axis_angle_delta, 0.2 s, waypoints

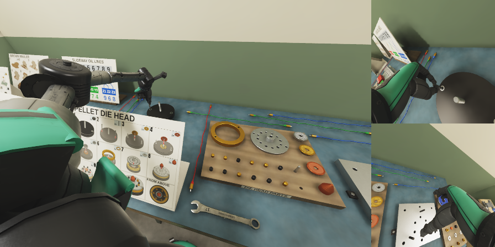R 662 -299 300, 1 0 -100, 99 -17 1, 96, tips 15 -12 123, 21 106 124, 4 106 125, -13 107 122, -28 104 102. L 503 676 82, 3 0 -100, -27 -96 -1, 0, tips 16 -38 124, 16 -57 125, 7 -45 63, -10 -43 56, -22 -42 51. Base. Head 38 39. Camera 88 53 517, 58 48 -65, 62 -79 -3

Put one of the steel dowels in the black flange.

right position: 0.0 0.0 0.0; thumb: 0.0 0.0 0.0; index: 0.0 0.0 0.0; ring: 0.0 0.0 0.0; little: 0.0 0.0 0.0
left position: -0.1 -0.1 -0.4; rotation: -0.44 0.50 -0.75 0.2; thumb: 0.0 -0.6 -0.2; index: 0.1 0.7 -0.2; middle: 0.0 0.0 0.0; ring: 0.0 0.0 0.0; little: 0.0 0.0 0.0
base: 0.0 0.0 0.0
